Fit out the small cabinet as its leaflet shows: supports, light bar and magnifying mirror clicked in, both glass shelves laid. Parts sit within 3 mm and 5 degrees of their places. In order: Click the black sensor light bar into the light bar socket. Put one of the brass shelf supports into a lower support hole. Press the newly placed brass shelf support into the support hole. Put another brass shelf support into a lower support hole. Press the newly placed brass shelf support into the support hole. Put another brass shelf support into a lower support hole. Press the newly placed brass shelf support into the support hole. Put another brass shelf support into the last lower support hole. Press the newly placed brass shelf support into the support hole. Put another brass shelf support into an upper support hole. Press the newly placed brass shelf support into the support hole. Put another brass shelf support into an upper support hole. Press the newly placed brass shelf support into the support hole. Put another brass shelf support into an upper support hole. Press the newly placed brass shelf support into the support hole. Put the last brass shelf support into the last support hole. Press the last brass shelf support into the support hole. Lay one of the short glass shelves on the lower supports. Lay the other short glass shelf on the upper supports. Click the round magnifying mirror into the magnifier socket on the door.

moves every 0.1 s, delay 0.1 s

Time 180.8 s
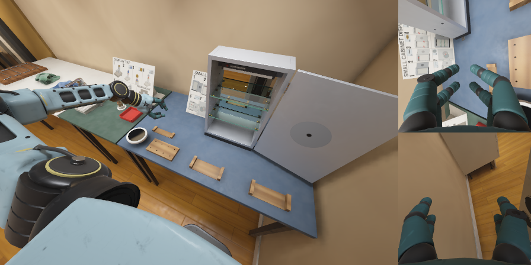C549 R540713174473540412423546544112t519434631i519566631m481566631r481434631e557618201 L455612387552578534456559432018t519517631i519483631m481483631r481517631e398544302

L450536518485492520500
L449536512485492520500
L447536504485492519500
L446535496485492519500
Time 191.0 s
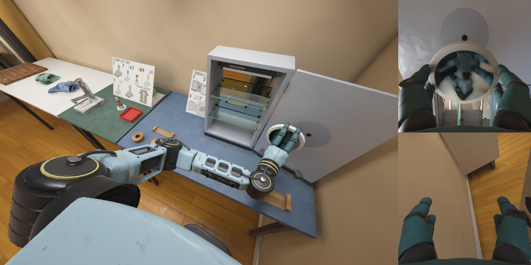C549 R539713174473540412423546545112t519434631i519566631m481566631r481434631e556618200 L585597327565500576500600500111t519562630i519435630m481436630r481563631e477596313

hold
hold
L511499498
L523499497
L537499495e536493487
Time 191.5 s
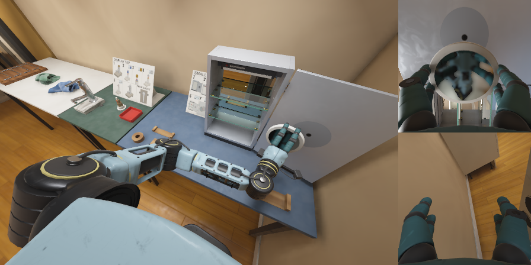C549 R539713174473540412423546545112t519434631i519566631m481566631r481434631e557618200 L587598327565500576500600500111t519562630i519435630m481436630r481563631e480596311

L544499495t499451500m501572491r501431492e541490483
L544499496e541488482
L539498499500500500500
L529499504
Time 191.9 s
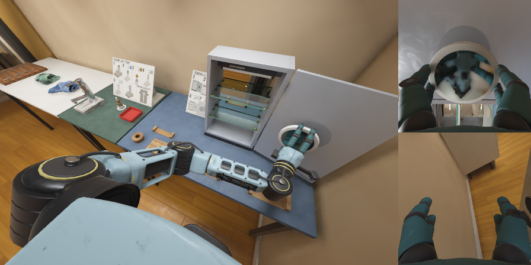C549 R539713174473540412423546545112t519434631i519566631m481566631r481434631e556618200 L601598326565500576500600500111t519562631i519435630m481436630r481563631e493593305

L521498508500500500500
L513499510
L508499509
L504499506
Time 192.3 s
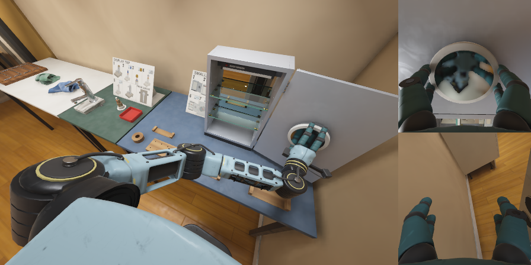C549 R539713174473540412423546545112t519434631i519566631m481566631r481434631e556618200 L608598329565499576500600501111t519562631i519435630m481436630r481563631e498590303

hold
hold
hold
L503499505
